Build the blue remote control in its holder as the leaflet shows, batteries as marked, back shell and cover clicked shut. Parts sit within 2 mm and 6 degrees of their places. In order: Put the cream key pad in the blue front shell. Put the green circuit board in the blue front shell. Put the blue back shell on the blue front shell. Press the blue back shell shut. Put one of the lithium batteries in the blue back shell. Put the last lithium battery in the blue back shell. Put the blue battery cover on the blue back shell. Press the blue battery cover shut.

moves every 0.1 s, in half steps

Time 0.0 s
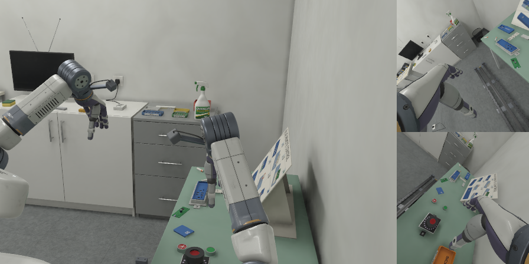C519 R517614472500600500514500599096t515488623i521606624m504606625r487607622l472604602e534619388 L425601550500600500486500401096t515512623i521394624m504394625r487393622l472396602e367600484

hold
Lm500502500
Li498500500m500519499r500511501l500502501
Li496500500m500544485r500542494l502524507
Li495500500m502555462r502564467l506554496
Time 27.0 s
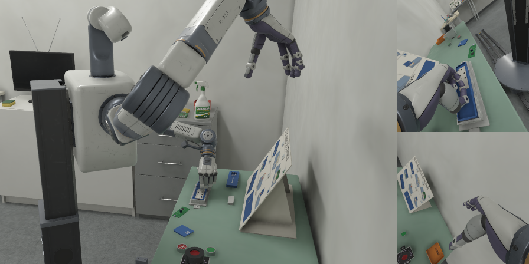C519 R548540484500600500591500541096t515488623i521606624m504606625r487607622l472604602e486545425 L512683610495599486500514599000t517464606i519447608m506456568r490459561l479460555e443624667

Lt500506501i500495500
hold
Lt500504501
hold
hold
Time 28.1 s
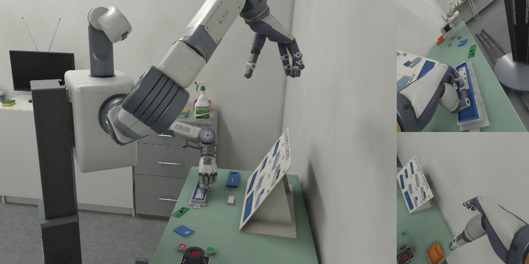C519 R548540484500600500591500541096t515488623i521606624m504606625r487607622l472604602e486545425 L512682610495599486500514599007t517471606i519442608m506456568r490459561l479460555e443623667

L491464484500514500500t500501501m500501504r500500502l500501502
L482460463501528498500t500498500m500501505r500501503l500501503
L472468440501544496500t500496499r500501503
L462482421503558497500m500500502l500500502
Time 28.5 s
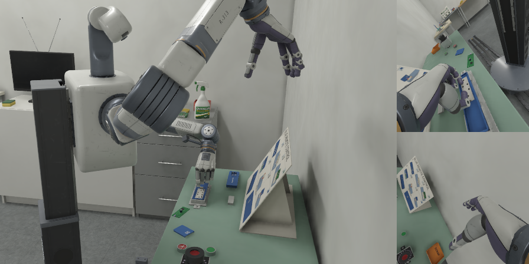C519 R548540484500600500591500541096t515488623i521606624m504606625r487607622l472604602e486545425 L508675603494599488519513597008t517470607i518437608m506457573r491460564l479461558e447622666

L457494412503564497500r499500502e560504461
L454502407501566496500e563506454
L454508409500566496500
L458512415500560496500m500500501
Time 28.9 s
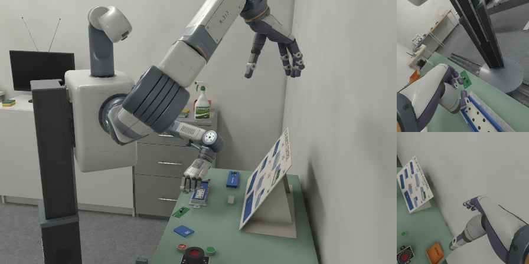C519 R548540484500600500591500541096t515488623i521606624m504606625r487607622l472604602e486545425 L499675585493599492561511578007t517469606i518437608m506457574r490460566l478461559e459624657

L462516427501548498500
L470520443501534498500
L480518462500522500500
L489514479500510500500
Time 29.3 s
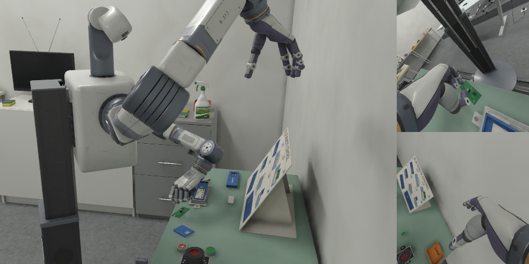C519 R548540484500600500591500541096t515488623i521606624m504606625r487607622l472604602e486545425 L493678573493600495580509560007t517469606i518437608m506457574r490460566l478461559e466627647

L495508490
hold
L500500500498500499500
hold
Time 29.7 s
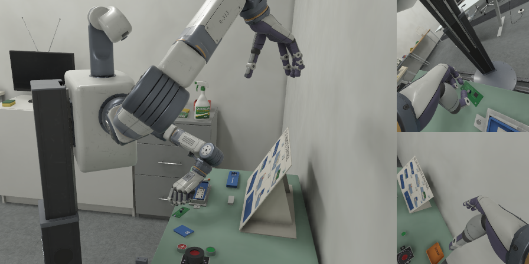C519 R548540484500600500591500541096t515488623i521606624m504606625r487607622l472604602e486545425 L492680571492600495581509558007t517469606i518437608m506457574r490460566l478461559e466627646

hold
L500512500
L500526500
L500530500
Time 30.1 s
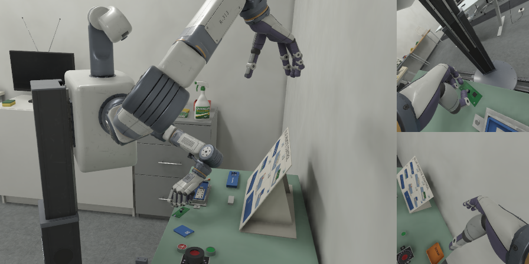C519 R548540484500600500591500541096t515488623i521606624m504606625r487607622l472604602e486545425 L492682571492600494581509558007t517469606i518437608m506457574r490460566l478461559e466628645

L500528500
L500522500
L500516500
L500510500
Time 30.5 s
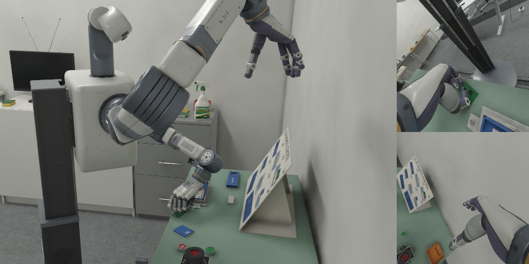C519 R548540484500600500591500541096t515488623i521606624m504606625r487607622l472604602e486545425 L492686571492600494581509558007t517469606i518437608m506457574r490460566l478461559e465630644

hold
hold
Lt500496501i500505500
hold
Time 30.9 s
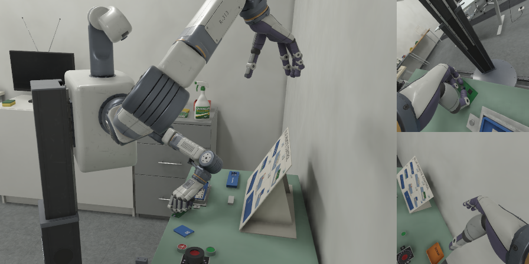C519 R548540484500600500591500541096t515488623i521606624m504606625r487607622l472604602e486545425 L492687571493600494581509558003t517467606i518439608m506457574r490460566l478461559e465630644

Li500505500
L500502500t501498500i501506500
Lt500499500i500501499
Lt500503500i500501499
Lt500501499i500502498m500500498r500500499l501500499
Lm500500497r500500497l501500498
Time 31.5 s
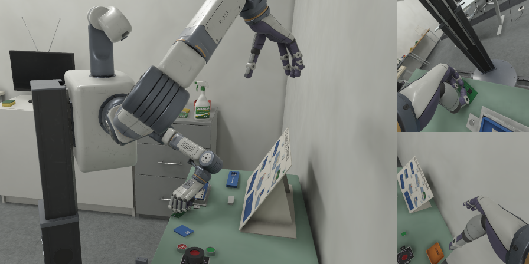C519 R548540484500600500591500541096t515488623i521606624m504606625r487607622l472604602e486545425 L492687571493600494581509558001t517466606i518443608m506457574r490460566l478461559e465630644

Lt500499499m500500497
L500496500m500500497r500500497l500500498
L500492500i500502500m500500497l500500498
L500486500t500499500r500499498
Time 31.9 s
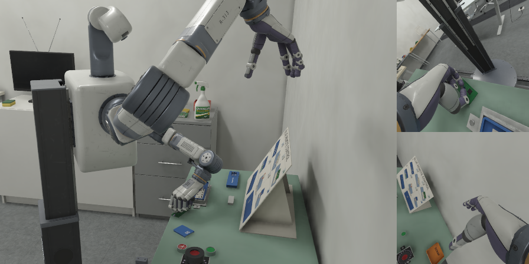C519 R548540484500600500591500541096t515488623i521606624m504606625r487607622l472604602e486545425 L492687571493600494581509558000t517465605i519444608m507457570r490460562l479460556e465630644

L500480500
L500476500t500498500i500503499r500499499
L500476500
L500484500
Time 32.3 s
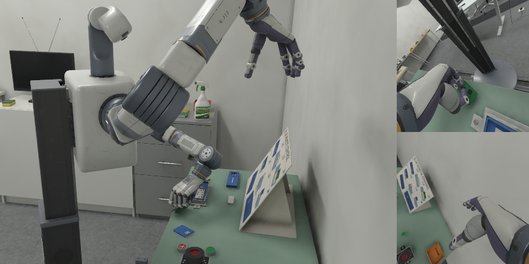C519 R548540484500600500591500541096t515488623i521606624m504606625r487607622l472604602e486545425 L492682571493600494581509558000t517465606i519444608m507457569r490459561l479460555e466629645

hold
hold
hold
L505494508e506490507
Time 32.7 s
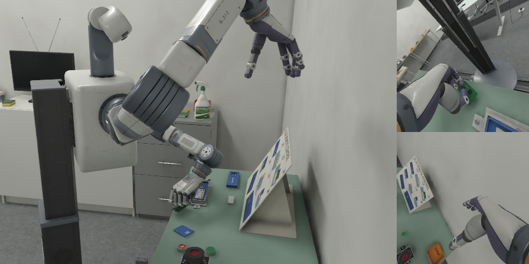C519 R548540484500600500591500541096t515488623i521606624m504606625r487607622l472604602e486545425 L492681571492600494581509557000t517465606i519444608m507457569r490459561l479460555e466628645

L512486518500496500500
L524478537500488500500
L535474554500482500500
L546474574500472500500
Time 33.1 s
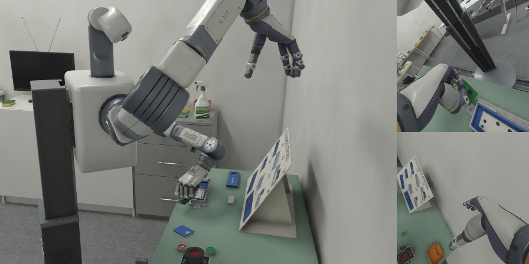C519 R548540484500600500591500541096t515488623i521606624m504606625r487607622l472604602e486545425 L498677580493600494575509565000t517465606i519444608m507457569r490459561l479460555e465625650

L553478585498464499500
L552486587498462499500
L548498576500466500500
L534514556500474500500
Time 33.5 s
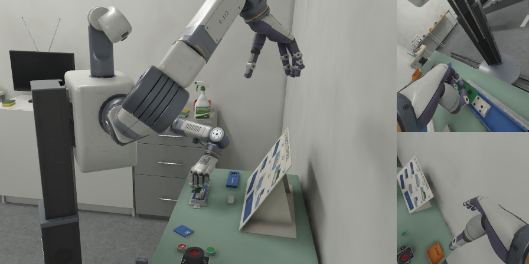C519 R548540484500600500591500541096t515488623i521606624m504606625r487607622l472604602e486545425 L508675597495600491556510582000t517465606i519444608m507457569r490459561l479460555e459622658

L519524533500484500500
L509524514
L503520503e501500498
hold
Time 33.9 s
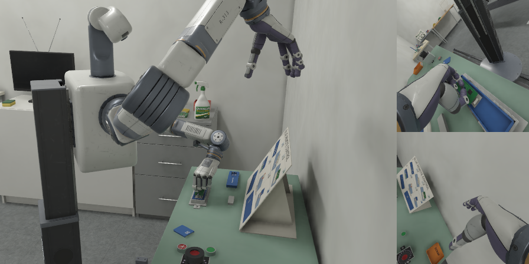C519 R548540484500600500591500541096t515488623i521606624m504606625r487607622l472604602e486545425 L510679600495599491552510585000t517465606i519444608m507457569r490459561l479460555e457622659

hold
hold
L502504501503500499500
L502508501
L500510500502498501500
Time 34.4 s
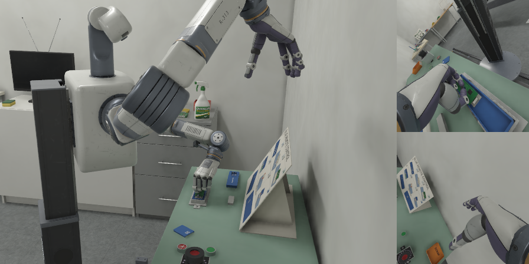C519 R548540484500600500591500541096t515488623i521606624m504606625r487607622l472604602e486545425 L510680600496600492552509585000t517465606i519444608m507457569r490459561l479460555e458622659

L500510500
L500508500
L500506500i500502499
L500504500t500499500i500501500
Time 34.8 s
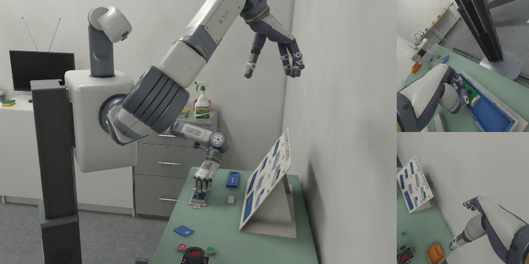C519 R548540484500600500591500541096t515488623i521606624m504606625r487607622l472604602e486545425 L510682600496600492552509585000t517465606i519444608m507457569r490459561l479460555e458623658

Lt500501500i500499500
Lt500504501i500497500
Lt500504500i500496500
hold
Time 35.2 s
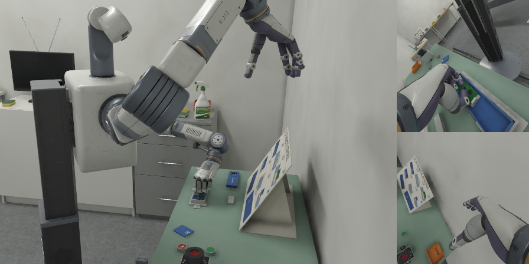C519 R548540484500600500591500541096t515488623i521606624m504606625r487607622l472604602e486545425 L510682600496600492552509585003t517467606i519442608m507457569r490459561l479460555e458623658

Lt500502500
Lt500502500
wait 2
L499488502
L501476503500498500500t500508500i499492499m500500501r500500501l500500501
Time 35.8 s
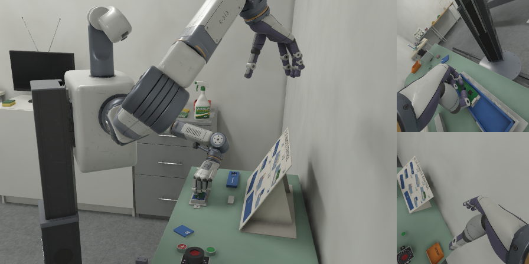C519 R548540484500600500591500541096t515488623i521606624m504606625r487607622l472604602e486545425 L510681600496600493552508585007t517470606i518440609m507457569r490459561l479460555e458623659

L512468513500482500500t498516504i497481501m500500503r500500502l500500502
L521470528500462500500t498515504i497481503m500500504l501501502
L533478543503442499500m500500504r500500502l501501502
L539488549503432499500t499504501r500500502l500500502
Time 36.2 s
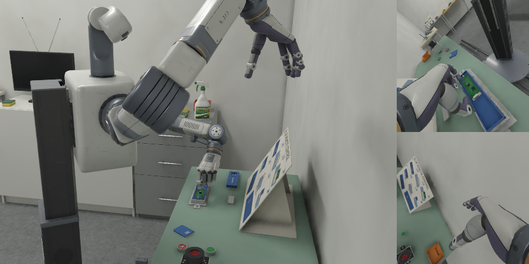C519 R548540484500600500591500541096t515488623i521606624m504606625r487607622l472604602e486545425 L513676604497600492535508593030t516485610i516422611m507457572r490459563l479461557e453621663

L542496553503428499500r500500502e458488531
L542500553503428499500
L544502553504426500500r500501501
L544504553504426501500r500501501
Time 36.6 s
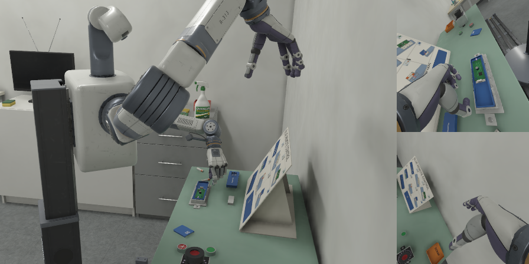C519 R548540484500600500591500541096t515488623i521606624m504606625r487607622l472604602e486545425 L522675615501600495484505598034t515487610i515420611m507457574r490459565l478461559e444619669

L546504554502428501500
L545506556502426501500
L545506556504426501500
L547506557504426501500
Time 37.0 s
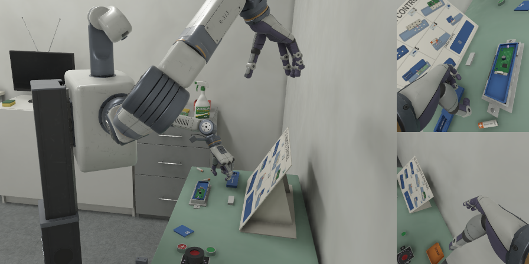C519 R548540484500600500591500541096t515488623i521606624m504606625r487607622l472604602e486545425 L532676626502600497436503576034t515487610i515419611m507457574r490460566l478461559e440618671

L549508557504428501500e503494503
L547510557504430501500
L543508551502440501500
L535506542502454501500
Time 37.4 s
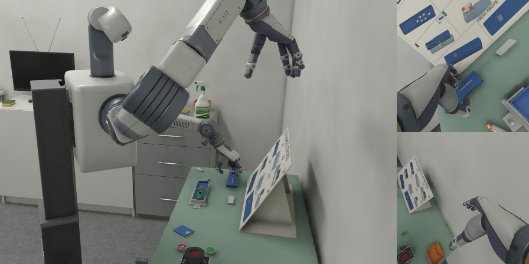C519 R548540484500600500591500541096t515488623i521606624m504606625r487607622l472604602e486545425 L542678640501600499405501531034t515487610i515419611m507457574r490460566l478461559e441618671

L525506529501470503500
L518504520501482503500
L509500510
L503500503
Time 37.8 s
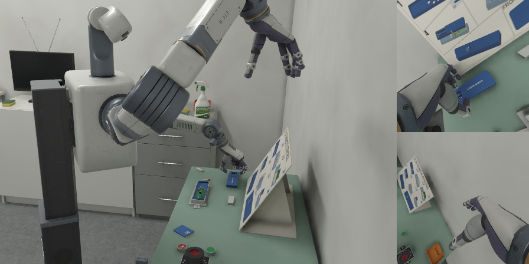C519 R548540484500600500591500541096t515488623i521606624m504606625r487607622l472604602e486545425 L546678644499600500401500516034t515487610i515419611m507457574r490460566l478461559e444619669

hold
hold
L500514500
L500526500
L498532499
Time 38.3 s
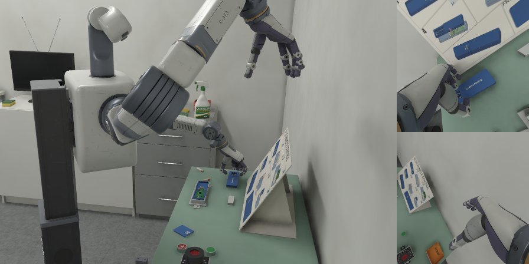C519 R548540484500600500591500541096t515488623i521606624m504606625r487607622l472604602e486545425 L546681644499600500401499516034t515487610i515419611m507457574r490460566l478461559e444620669

L499526502501500498500
L500522500
L500516500
L500510500
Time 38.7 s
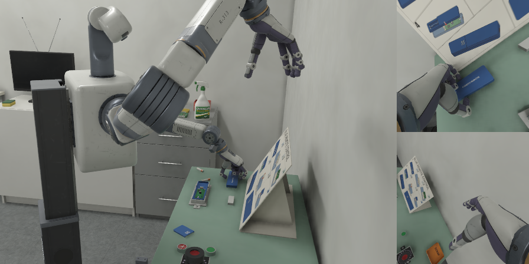C519 R548540484500600500591500541096t515488623i521606624m504606625r487607622l472604602e486545425 L546686645500600500401500516034t515487610i515419611m507457574r490460566l478461559e444622667

L500504500
hold
Lt501495496i501504496
L500500500
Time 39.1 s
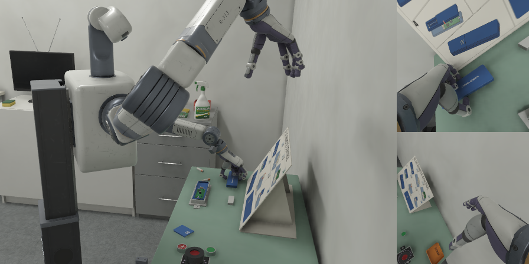C519 R548540484500600500591500541096t515488623i521606624m504606625r487607622l472604602e486545425 L546686645500600500401500516030t516484608i516422609m507457574r490460566l478461559e444622667

Lt501496497i501504497
Lt501495499i501503499
Lt500498500
Lt500495499i500506498m500500498r500500498l501500499
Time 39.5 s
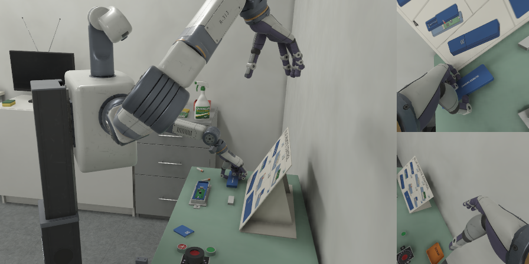C519 R548540484500600500591500541096t515488623i521606624m504606625r487607622l472604602e486545425 L546686645500600500401500516026t516482607i517424608m507457574r490460566l478461559e444622667

Lt500492498i501509497m500500497r500500497l501499497
Lt501491498i501509497m500500497
Lt501490498i502509498m500500497r500500497l501500497
L500496500m500500497r500500497l500500498
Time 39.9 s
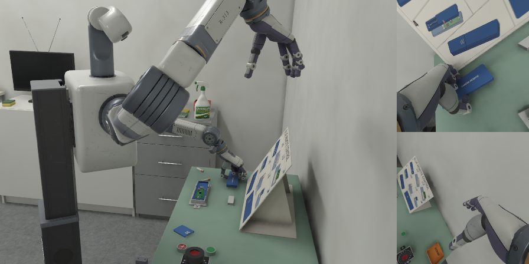C519 R548540484500600500591500541096t515488623i521606624m504606625r487607622l472604602e486545425 L546686645500600500401500516025t516481606i517425607m507457570r490460562l479460556e444622667

L500492500m500500497l500500498
L500486500m500500497r500500497l500500498
L500480500
L500476500m500500497r500499497l500499498
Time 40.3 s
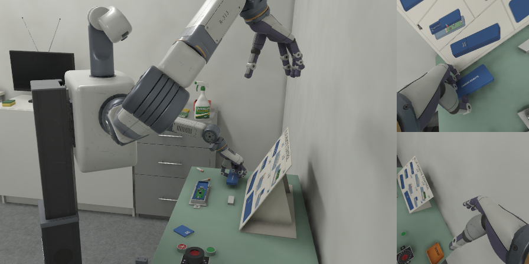C519 R548540484500600500591500541096t515488623i521606624m504606625r487607622l472604602e486545425 L546683645500600500401500516025t516481607i517425607m507457567r490460559l479460553e444621668

L500476500
L500484500
Lm500499498r500499499l500499498
hold
hold
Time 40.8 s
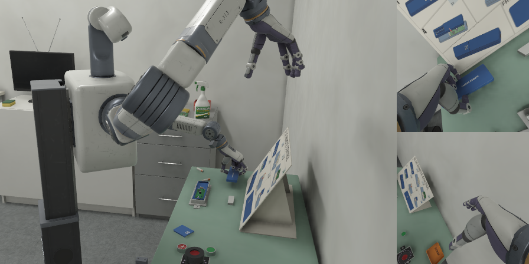C519 R548540484500600500591500541096t515488623i521606624m504606625r487607622l472604602e486545425 L546680644500600500401500516025t516481607i517425607m507456563r490459557l478458551e443620669

L492494493m500499499r499499499
L483486483
L464478465
L449474448e466494517
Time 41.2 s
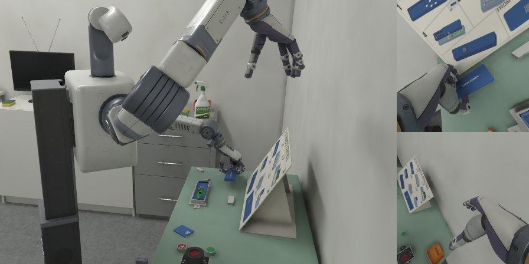C519 R548540484500600500591500541096t515488623i521606624m504606625r487607622l472604602e486545425 L543678641500600500401500516026t516481607i517425607m507455563r490458556l478458551e441620670

L432474431501498498500e457498516
L423476421501496498500e457504511
L419480417501496498500
L419484417
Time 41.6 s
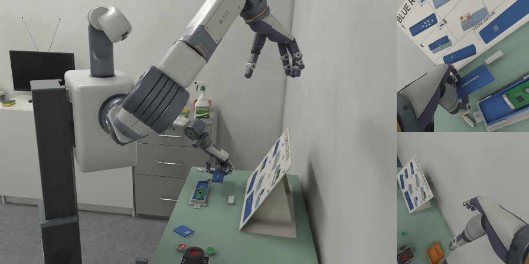C519 R548540484500600500591500541096t515488623i521606624m504606625r487607622l472604602e486545425 L527673625502600501401502514026t516481607i517425607m507455562r490458556l478458551e432620672

L422494418501498498500
L428504425501496498500
L445516442
L465524463
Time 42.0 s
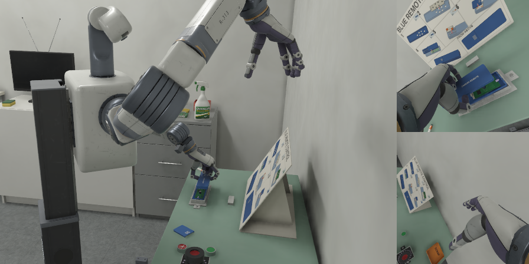C519 R548540484500600500591500541096t515488623i521606624m504606625r487607622l472604602e486545425 L514672611504600502401504512026t516481607i517425607m507455562r490458556l478458551e426626670

L483526483
L495522496
hold
L500504500
